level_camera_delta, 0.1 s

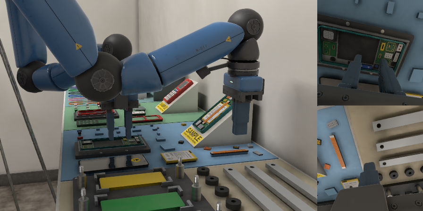R 181 225 752, 0 100 0, 23 0 -97, 0. L -104 278 884, 0 100 0, 96 0 26, 35. Base. Camera 314, 0 22 98, 100 0 0

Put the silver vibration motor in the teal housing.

R500500500500500500501 L514497532500494500489 B500500500
